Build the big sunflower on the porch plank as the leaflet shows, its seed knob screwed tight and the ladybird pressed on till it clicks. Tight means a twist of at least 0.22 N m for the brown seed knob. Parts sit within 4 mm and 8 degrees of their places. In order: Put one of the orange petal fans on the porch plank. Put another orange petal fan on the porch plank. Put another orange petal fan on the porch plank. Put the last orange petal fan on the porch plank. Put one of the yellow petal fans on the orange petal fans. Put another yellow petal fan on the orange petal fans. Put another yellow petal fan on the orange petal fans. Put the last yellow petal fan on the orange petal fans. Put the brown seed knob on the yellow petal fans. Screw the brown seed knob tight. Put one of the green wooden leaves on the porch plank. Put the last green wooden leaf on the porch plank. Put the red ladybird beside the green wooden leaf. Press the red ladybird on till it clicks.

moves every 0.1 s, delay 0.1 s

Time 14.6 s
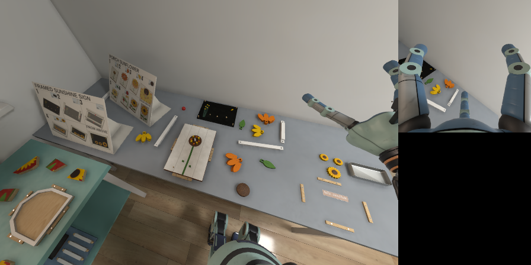C556 R585556311498507600600497502142t500418647i571541647m429541647e525508205

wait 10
R500503500
R500509500e500508501
R500517500e499517501
R500523500e500521502
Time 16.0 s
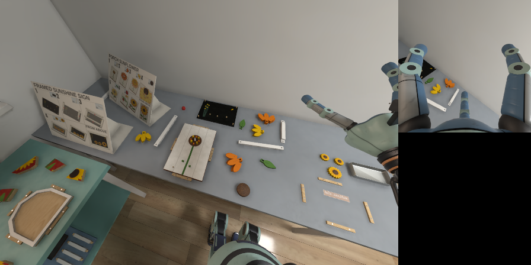C556 R585557311498508600600497502142t500418647i571541647m429541647e525507205

R500526500e503520504
R500525501e502519504
R500522501e499520502
R500520500e498521502
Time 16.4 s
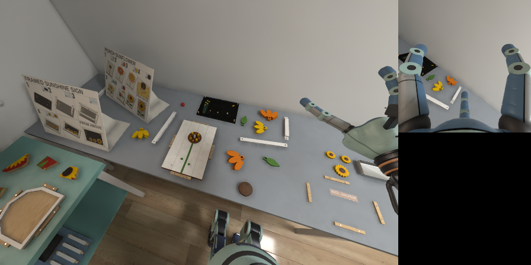C556 R585559310498507600600497502142t500418647i571541647m429541647e526506205

R500521500e497522503
R500519500e495523502
R500511499e491522500
hold
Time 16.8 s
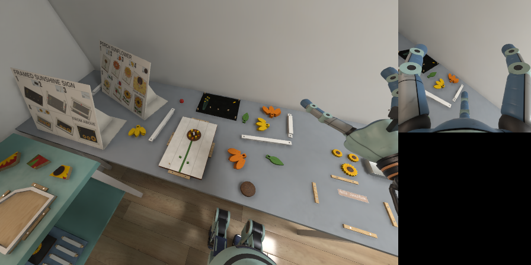C556 R584558308498507600600497502142t500418647i571541647m429541647e524507205

hold
hold
hold
hold
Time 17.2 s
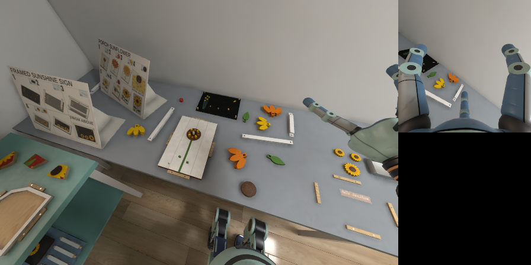C556 R584556308498507600600497502142t500418647i571541647m429541647e522508204

B501499500
B506494500
B514485500
B521478500
B526473501
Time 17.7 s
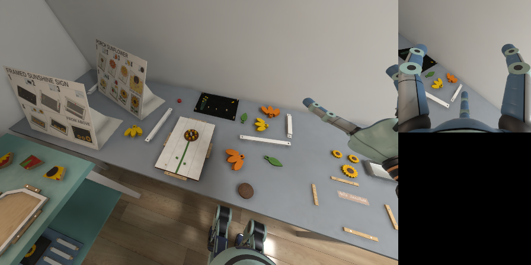C556 R584556308498507600600497502142t500418647i571541647m429541647e521508204

B528470501
B528471500
B524475500
B519480500
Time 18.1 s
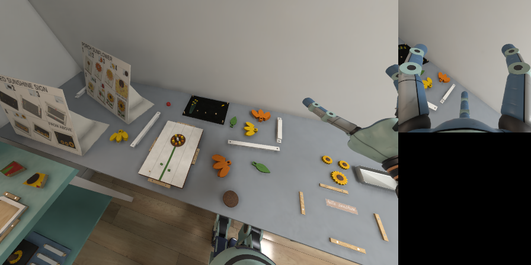C556 R584557308498507600600497502142t500418647i571541647m429541647e520508203

B511488500
hold
hold
R497502502498500495500t500503500i497498500m503498500 B500500500
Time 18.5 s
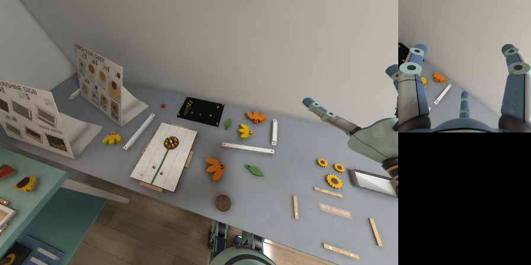C556 R584557308498507600600497502142t500418647i571541647m429541647e522508204

R500507506495499490500t500509501i494497501m506497501
R500512512491497481500t500504501i495497502m505497502
R497516516487495473500t500502499i498499499m502499499
R495521520483492466500t500501499i498499499m502499499
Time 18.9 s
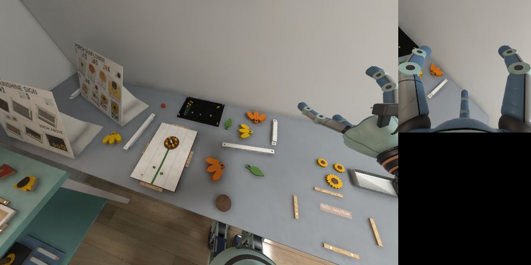C556 R584560311497517598597476507136t500424648i566538648m434538648e524508203

R496525522481488462500
R496525524481485461500t500503500i497498500m503498500
R496524525481482462500t500501500i499499500m501499500
R496524525481479463500t500504501i494496501m506496501
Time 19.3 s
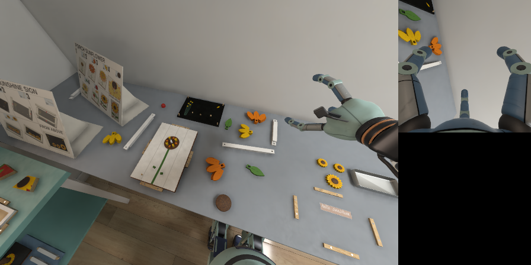C556 R582572321497545589566434536130t500427647i563536647m437536647e533506203

R496525525480475464500t500500501i499499500m501499500
R495525525480473467500t500504501i494497501m506497501
R495525526481471469500t500500499i499500500m501500500
R495525526481468472500t500504500i494497501m506497501
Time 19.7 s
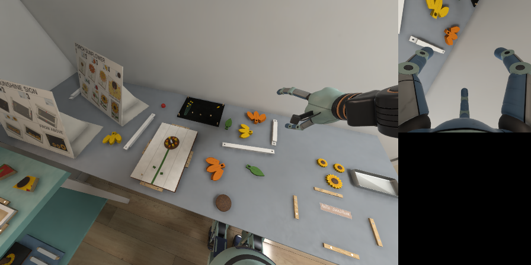C556 R580584331496571570507430571121t500429648i559534648m441534648e545505213

R495526526480465474500t500499499i503502499m497502499
R495527526480463476500
R495527526480461479500
R496526525481460483500
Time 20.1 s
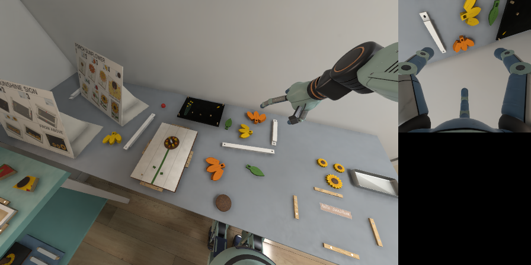C556 R578595342496590544444462574124t500429647i560535647m440535647e554509233

R496527526481458486500
R495529527481458489500
R495530527482458492500
R495532527482458496500
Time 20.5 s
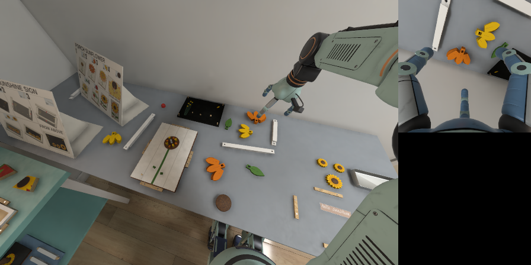C556 R576607352496599513405492531126t500429647i561535647m439535647e560521258

R496534526482459499500
R497535523485466501500
R498534519490476502500
R499527511495488502500
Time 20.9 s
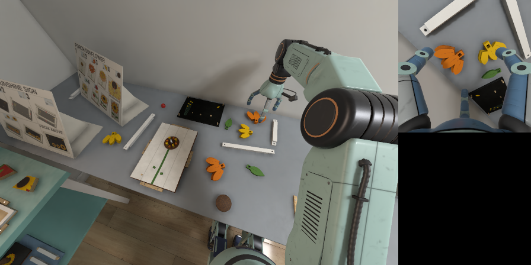C556 R575622362497599486403494478126t500429647i561535647m439535647e562545283

R500518504499496501500
R501509500
hold
hold
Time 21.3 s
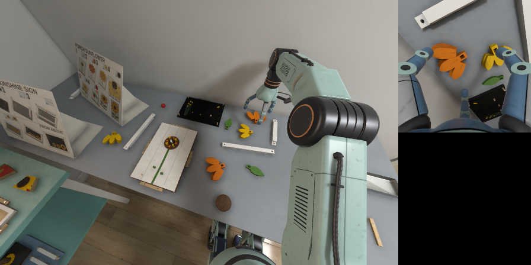C556 R575628363496598483405491471126t500429647i561535647m439535647e562554289

hold
hold
R503504501
R506509502
R506513503
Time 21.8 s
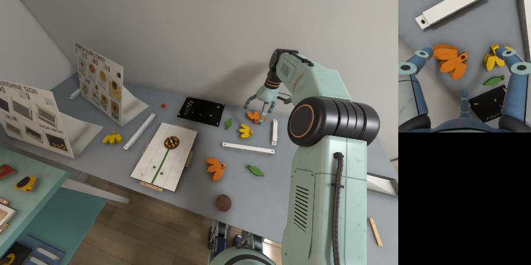C556 R576630364496599483404492472126t500429647i561535647m439535647e562554289

R505516502
R503516501
R502514500
R501509500
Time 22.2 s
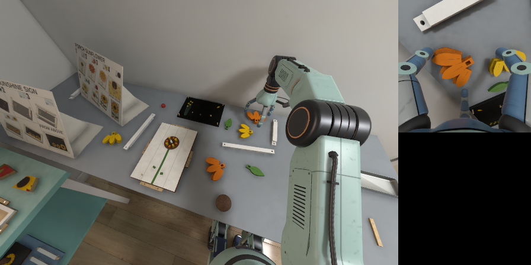C556 R577636364496599483404491472126t500429647i561535647m439535647e564558291

R500505500
R500503500
hold
hold
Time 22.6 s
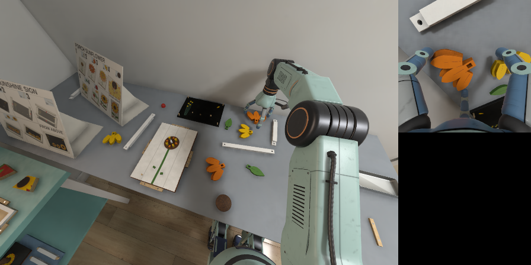C556 R577638364496599483404492472126t500429647i561535647m439535647e564559291

Rt500508500i495497500m505497500
Rt500514500i490494500m510494500
Ri490494500m510494500
Rt500499500i490494500m499500500
Ri499499501m503495501
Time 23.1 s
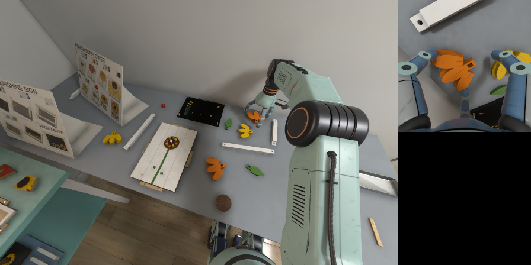C556 R577638364496599483404492472110t500437646i553531647m444534646e564559291

Rt500501501i498499501m507493501
hold
Rt500508501i495497500m508495501
Rt500509500i495497499m507494500
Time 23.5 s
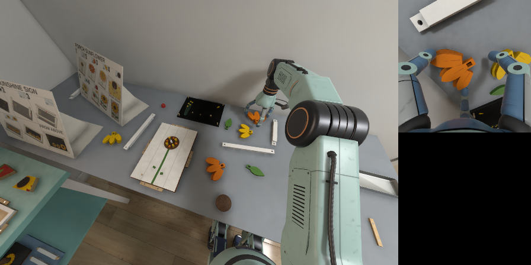C556 R577638364496599483404492472108t500434647i549529648m446532647e564559291

Rm506493500
Rt500506500m505491500
R500499500
R500494500
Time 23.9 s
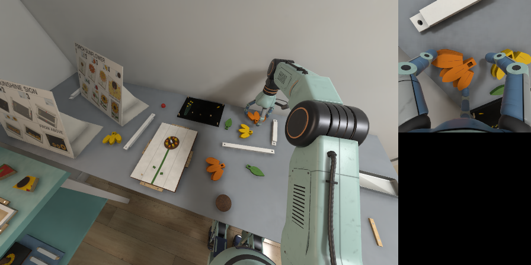C556 R577638364496599483404492472103t500436646i545526647m446534646e564559291

R499487500
R496476499502500500500
R492467497505500500500
R482467494511501500500
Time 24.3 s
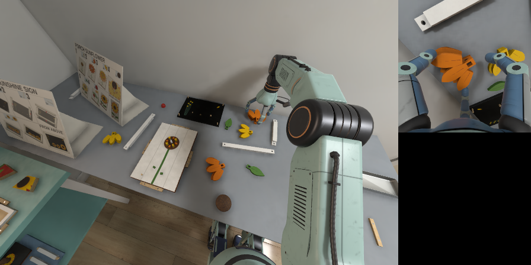C556 R576631364496599486404492472104t500435646i544526647m446533646e563552287

R471472491517501499500
R463479488522501499500
R458485486525502500500
R452490484526502501500
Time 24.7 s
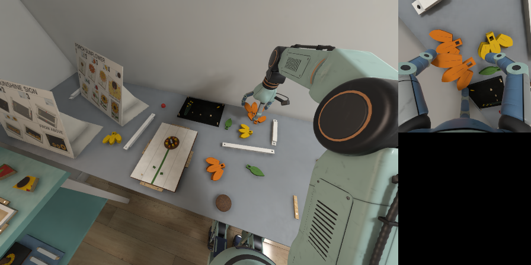C556 R565621362498600509404500472104t500435646i544526647m446533646e557533273

R447493483524502502500
R444495483520502503500
R444498484514501504500
R442500485508500506500
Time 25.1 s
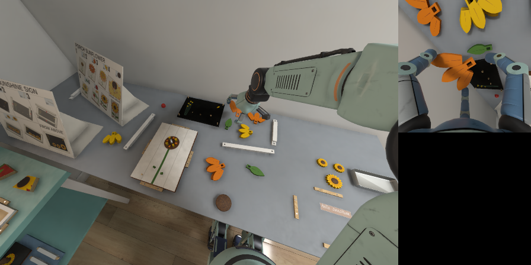C556 R543617356497590543403508476104t500435646i544526647m446533646e551517254

R442501485504500507500
R443502485499500507500
R442503486495500506500
R442504487490500504500
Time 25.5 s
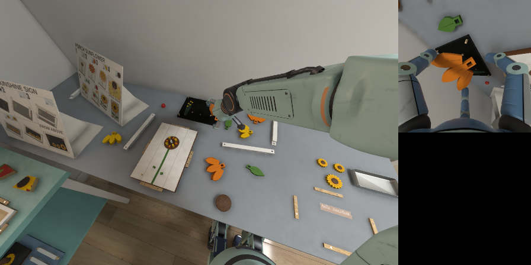C556 R518617350490586550403501477104t500435646i544526647m446533646e546515249

R443505487485500502500
R443506488480500500500
R444507489476500499500
R444510490472500497500
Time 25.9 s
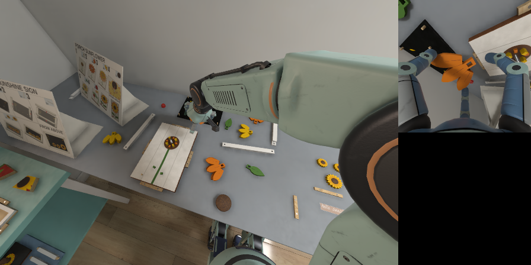C556 R493619344488594531402494479104t500435646i544526647m446533646e537519256

R448512490471500495500
R457517491475499496500
R470520494482499497500
R485518497490500499500
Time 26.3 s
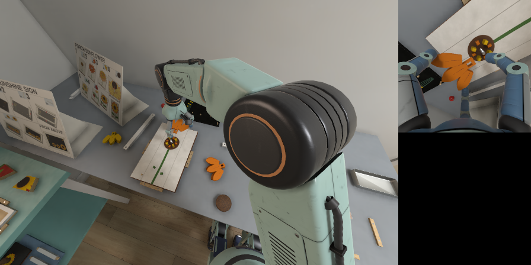C556 R472624338494600493402493482104t500435646i544526647m446533646e521535272

R495515499496500500500
R500508500
hold
hold
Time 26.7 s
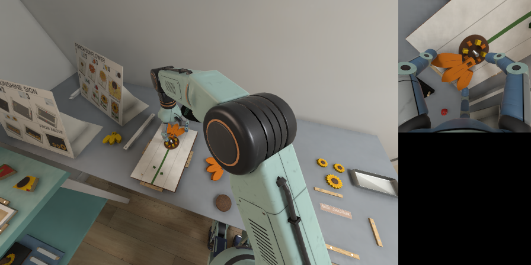C556 R468630337496599484402493483104t500435646i544526647m446533646e516543277

hold
hold
R502500500499500500500
R503500500498499501500
R503501500498499501500
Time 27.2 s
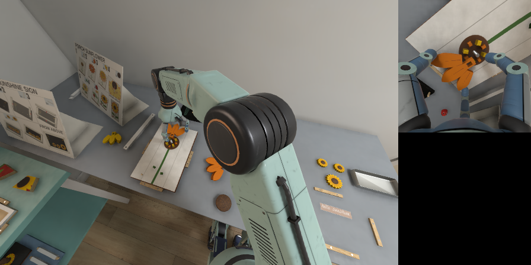C556 R468630337495599483402492482104t500435646i544526647m446533646e516543277

R502502499
R501504499499499500500
R501505500
R501506501
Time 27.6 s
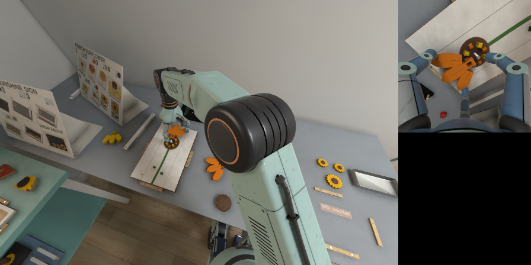C556 R469632337495598481402491481104t500435646i544526647m446533646e517544278

R500506500
R500506500
R500506500
R500505500
